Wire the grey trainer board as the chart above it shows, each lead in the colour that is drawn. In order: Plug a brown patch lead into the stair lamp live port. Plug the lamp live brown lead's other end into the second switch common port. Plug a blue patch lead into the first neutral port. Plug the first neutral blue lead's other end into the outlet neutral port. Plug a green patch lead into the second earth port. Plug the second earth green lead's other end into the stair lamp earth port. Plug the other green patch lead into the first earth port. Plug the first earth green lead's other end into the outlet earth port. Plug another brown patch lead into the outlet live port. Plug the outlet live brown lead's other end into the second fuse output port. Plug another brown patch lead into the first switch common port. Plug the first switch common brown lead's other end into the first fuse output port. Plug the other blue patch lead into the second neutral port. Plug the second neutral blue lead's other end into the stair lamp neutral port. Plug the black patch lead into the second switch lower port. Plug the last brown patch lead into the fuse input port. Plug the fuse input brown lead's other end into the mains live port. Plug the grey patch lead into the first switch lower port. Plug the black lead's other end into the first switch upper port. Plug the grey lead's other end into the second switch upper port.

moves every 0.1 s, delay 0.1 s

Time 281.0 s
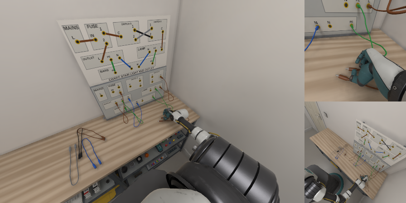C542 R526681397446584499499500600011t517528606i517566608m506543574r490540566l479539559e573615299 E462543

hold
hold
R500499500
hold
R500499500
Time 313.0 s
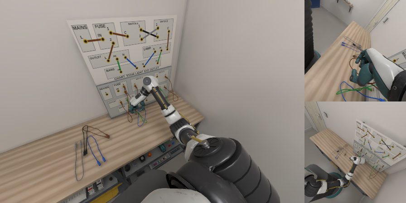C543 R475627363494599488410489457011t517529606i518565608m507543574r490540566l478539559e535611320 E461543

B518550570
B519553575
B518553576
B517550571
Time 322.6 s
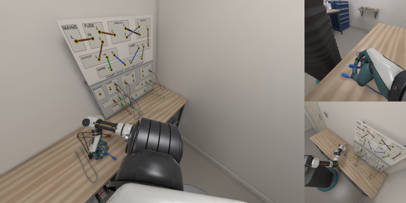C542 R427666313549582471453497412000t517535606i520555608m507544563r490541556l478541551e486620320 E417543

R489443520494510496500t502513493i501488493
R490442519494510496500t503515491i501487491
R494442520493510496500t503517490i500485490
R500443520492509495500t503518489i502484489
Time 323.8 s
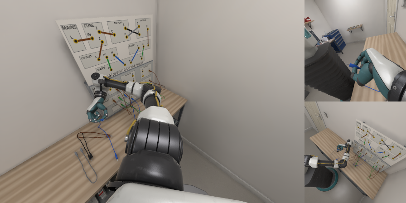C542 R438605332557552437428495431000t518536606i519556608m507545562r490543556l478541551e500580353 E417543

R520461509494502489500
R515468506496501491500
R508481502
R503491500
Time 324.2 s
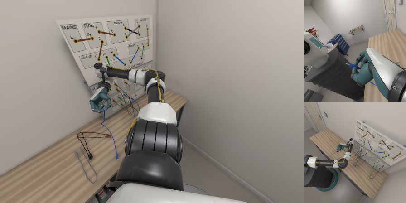C542 R445591335562540432426500432000t518536606i519556608m507545562r490543556l478541551e505564357 E417543

R501498499499500499500t502516491i503484489
Rt502512494i503488492l500501499
Rt501508496i502491495m500500499r500501499
hold
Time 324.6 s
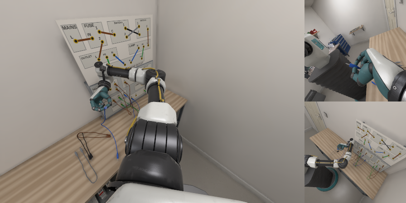C542 R445590336563538432426500432000t518535606i519556608m507545562r490543556l478542551e505562357 E417543

Rm499500500
Rm500500501
R500499497
hold
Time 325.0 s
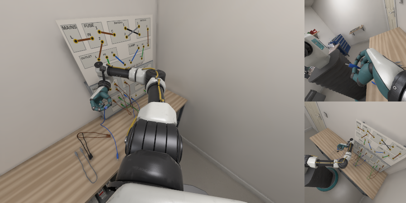C542 R445590336563538432426500432000t518535606i520556608m506545562r490544555l478542550e505562357 E417543

hold
hold
hold
B497497499
B493493496
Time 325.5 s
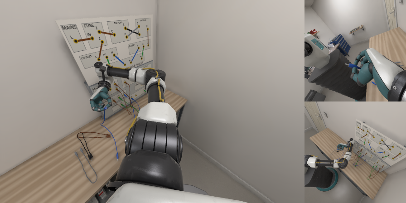C542 R445590335563538432426500432000t518535606i520556609m507545563r490544555l478542550e505562357 E417543

B488488494
B483483491
B479479489
B475476487
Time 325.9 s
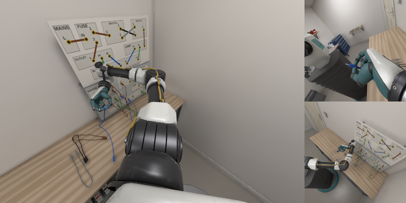C542 R446590336563538432426501432000t518535606i520556609m507545563r490544555l478542550e504562357 E417543

B473474487
R501498497 B472472486
B471472485
B471472485
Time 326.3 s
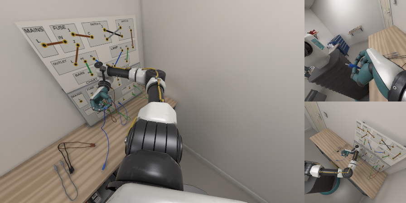C542 R445590335563538432426500432000t518535606i520556609m507545563r490544555l478542550e502562356 E417543

B472473486
B475475487
B478478489
B481482491
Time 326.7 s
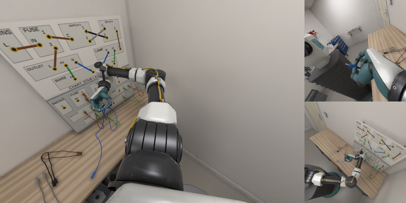C542 R445590335563538432426500432000t518535606i520556609m507545563r490544555l478542550e502562356 E417543

B486486493
B491491495
B496495497
B498496498
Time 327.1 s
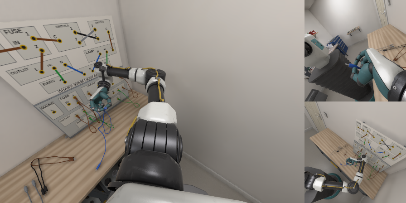C542 R445590335563538432426500432000t518535606i520556609m507545563r490544555l478542550e503562357 E417543

B499492497
B498486495
Rt502508496i500491494r500499501 B496478493
B494472490
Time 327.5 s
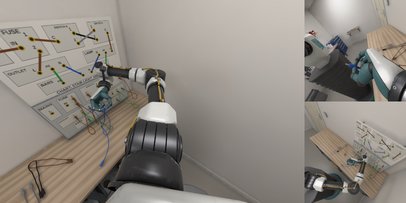C542 R446590336563538432426501432000t518535606i520556609m507545563r490544555l478542550e505562358 E417543

B493467488
B493463487
B492460486
B492460486
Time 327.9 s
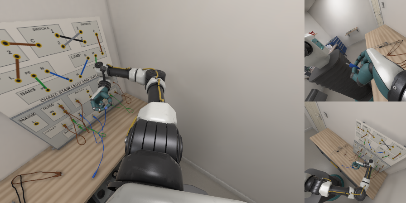C542 R445590336563538432426500432000t519535606i519555608m507545563r490543556l478542550e503563356 E417543

B492461486
B493461486
B493464487
B494468488
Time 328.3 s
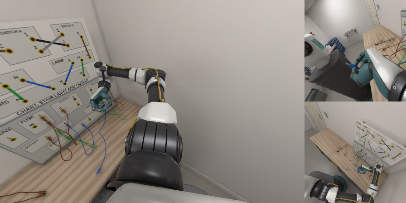C542 R445590335563538432426500432000t519535606i519555608m507545563r490543556l478542550e504562355 E417543

B495473490
B496478492
B497485495
B498491497
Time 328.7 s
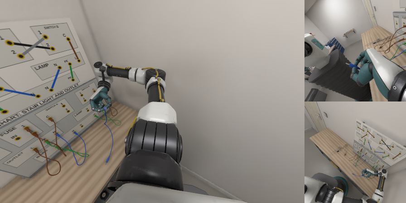C542 R445590335563538432426500432000t519535606i519555608m507545563r490543556l478542550e504562355 E417543

hold
hold
hold
hold
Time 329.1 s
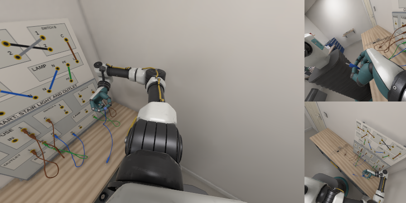C542 R445590335563538432426501432000t519535606i519555608m507545563r490543556l478542550e505562357 E417543

hold
E502500
E519500
E548500
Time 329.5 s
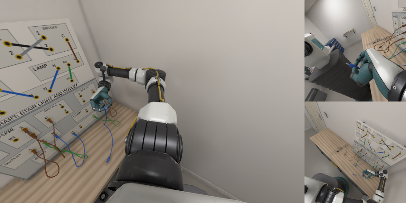C542 R446590336562538432426500433000t519535606i519555608m507545563r490543556l478542550e506562357 E418543

R500498497 E583500
E611500
E623501
E617501
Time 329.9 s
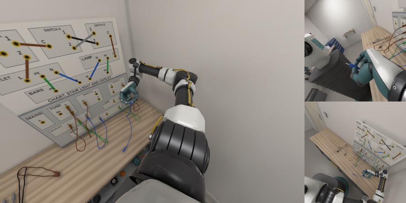C542 R483590348537538415408500461000t519535606i519555608m507545563r490543556l478542550e547562349 E437543

E591500
E555500
hold
hold
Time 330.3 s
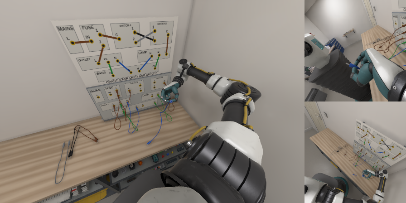C542 R527590347503538408400500497000t519535606i519555608m507545563r490543556l478542550e586562325 E458543

hold
hold
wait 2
R496505500498503496500t500508497i502491494
R491512501496507491500
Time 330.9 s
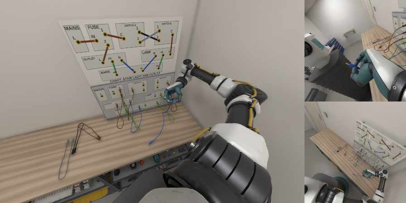C542 R529590347502538408400501498000t519535606i519555608m507545563r490543556l478542550e588562324 E459543

R486522503494512485500
R482528505493515481500
R480532506492517478500
R479534506491518477500t501510495i503489492
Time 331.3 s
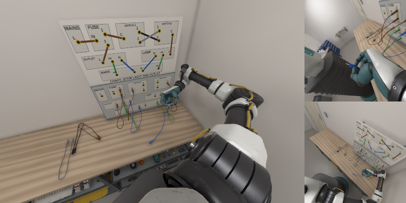C542 R523599348494531405403521513000t518535607i519555608m507545563r490543556l478542550e588566323 E459543

R479534504491519478500t501512494i503487491l500499501
R480534504492519478500t501514493i503486490
R480534504492519478500t502516491i504484488
R480533505492520479500t502517490i504483487
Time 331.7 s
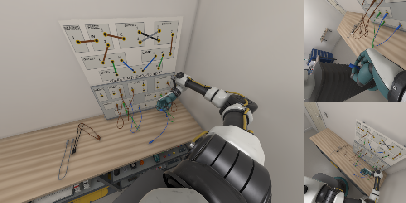C542 R515612350479523405419550530000t518535606i519555608m507545563r490543556l478542551e587573322 E459543

R481533505492520479500t502518489i504482486
R482532507493521479500
R483532510494522480500
R483531513495523481500
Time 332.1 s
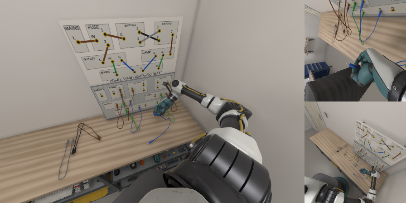C542 R508625353460522411445572542000t518535606i519555608m507545563r490543556l478541551e585581319 E459543

R484531518496524483500
R484531523498525484500
R485531528499526485500
R486530532500527486500
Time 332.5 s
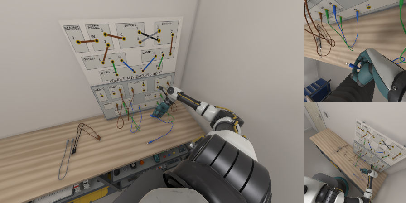C542 R501637362440528425477583550000t518535606i519555608m507545563r490543556l478541551e582591317 E459543

R486530535501528488500
R487529537502529489500
R489528536501529489500
R491526534501529490500
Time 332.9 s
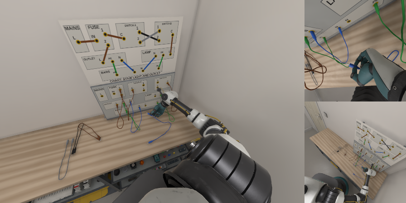C542 R496650376422540451509584553000t518535606i519555608m507545563r490543556l478541551e572604314 E459543

R492525532501529490500
R493524531501529491500
R494523529500529491500
R494522527500529491500
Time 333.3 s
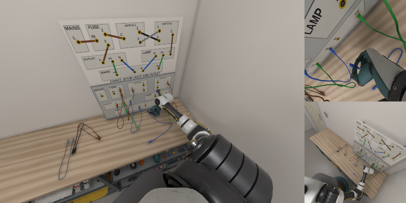C542 R493660390415550482538581545000t518535606i519555608m507545563r490543556l478541551e559614312 E459543

R493521525501529491500
R492518524502528491500
R490514523503524492500
R489509523502520493500
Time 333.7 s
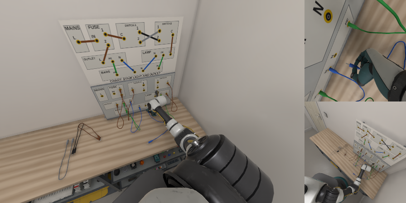C542 R491668401420559513560575527000t518535606i519555608m507545563r490543556l478541551e544619310 E459543

R489505521502513494500
R491501518501508496500
R496499510
R499498504t500514493i503485489r499501499l501501499
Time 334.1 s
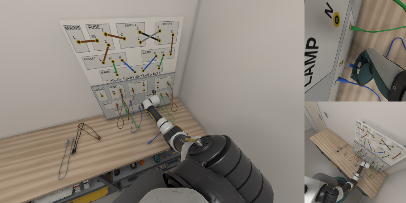C542 R487671409427563526568571518000t518535606i519555608m507545563r490543556l478541551e530618313 E459543

Rt500509496i503489492m500500499
R500498498501500500500t500507497i502490493
hold
hold
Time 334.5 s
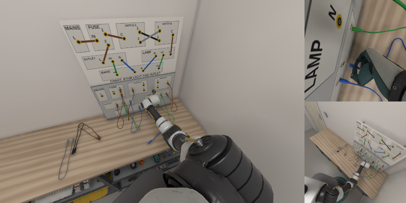C542 R487671410427563527568571519000t518535606i519555608m507545562r490544555l478542550e529617314 E459543

R499498499
R499497500501498500500
R499497501
R500497502501498500500
R499497502
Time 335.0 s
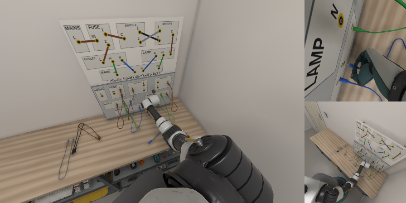C542 R487671410427563526568570520000t518535606i519555608m507545562r489544555l478542550e529617314 E459543

R498497503
R499497503
R501496503
R502495503
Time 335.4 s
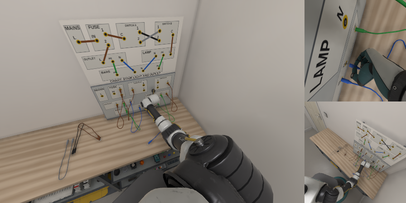C542 R486670412427563525568570521000t518535606i519555608m507545562r489544555l478542550e528616316 E459543

R500495504
Rt501510495i503489492m500500501l500499501
Rt502512494i503487491
R500498499t502514493i503486490
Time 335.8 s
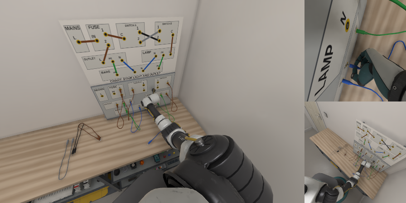C542 R487670413427563525568570521001t517535606i519555608m507545562r489544555l478542550e527615317 E459543

Rt502515492i503485489
hold
Ri503485489
hold
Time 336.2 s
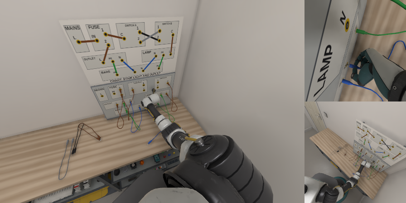C542 R487670413427563525568570521000t517535606i519555608m507545563r489544555l478542551e527616316 E459543

hold
Rt503516491i504484488
Rt502514493i503486490
R499497500t503519489i504482486
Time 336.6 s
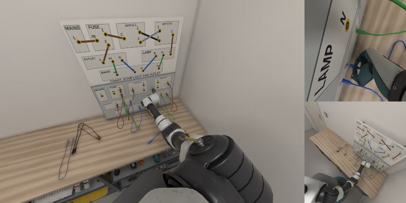C542 R487670413427563526568570521000t517535606i519555608m507545563r489544555l478542551e527615317 E459543

R499496501t504522486i505479483
R498495503t504524484i505478481
R497495504
R496495505
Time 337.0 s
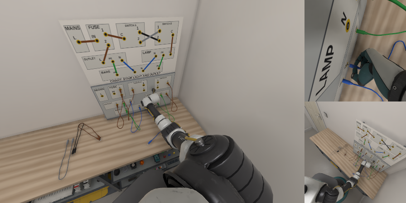C542 R487670414427563525568570521000t516535606i519556608m507545563r489544555l478542551e527615317 E459543

R496495505
R496495505
R495494505
R495494506
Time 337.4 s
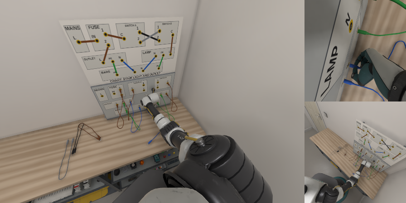C542 R486669415427563525568570520000t516536606i519556608m507545563r489544555l478542551e525614318 E459543

R495495507t505522485
R496495508
R495494509
R495494509t505522485i505477482
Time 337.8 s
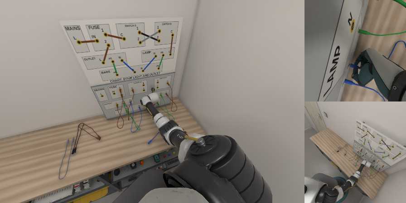C542 R486670416427563525568570520000t515537606i519556609m507545563r489544555l478542551e524613320 E459543

hold
hold
hold
R498496502t505518489i504481486
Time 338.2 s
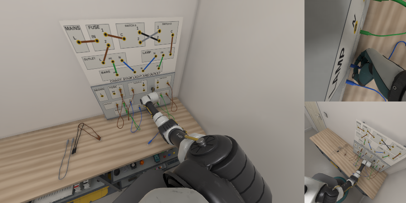C542 R485669417427564525568570520000t514537605i519556609m507545563r489544555l478542551e523612320 E459543

R499496499500500500500t502507496i502492495
Rt500499500i500501500
R500496499t500497500i500503500
R505493496501499500500t499494502i499504500
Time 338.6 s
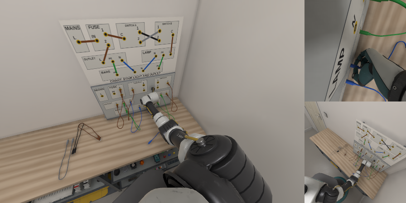C542 R486669416427564525568570520000t514536605i519557609m507545563r489544555l478542551e524613319 E459543

R512489490501497500500t501490502i499510499m500499505r500499502l500500501
R518484480503491500500t502494500i498508498m500499506r500498506l501498505
R521482473506484500500i499505499m500500506r500498504l501499504
R517484467508477500500i500500499m500500506r500498506l501498506
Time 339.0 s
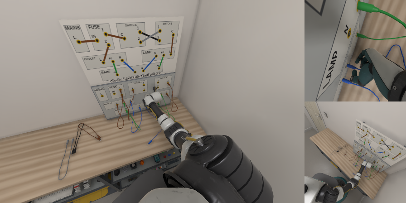C542 R491665412426563522567570526013t516528607i517566608m507544567r490542559l478540554e531615317 E459543

R512487466510472499500t501500500i500499500m500499505r500500504
R506489466510471498500m499499504l501499504
R504491465510470498500r500500502
R502491464510470498500m500500501
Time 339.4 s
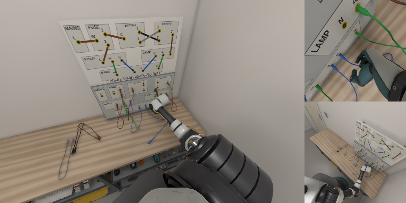C542 R494661399422563503554563556012t517528606i517566608m506543573r490541564l479539559e550619309 E459543

R503492463510470498500m500500501r500499501
R504493463510471498500r500499501
R505494463511471498500
R503497462511470499500r500500501
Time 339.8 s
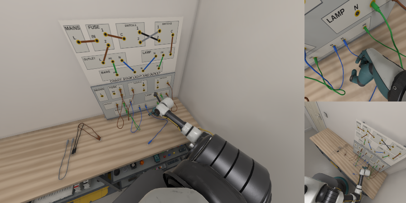C542 R496659384427566482529553580012t517528606i517566608m506543574r490540565l479539559e566616303 E459543

R501501462511470500500
R499507462510471501500
R498512463511471501500
R497516464513472502500
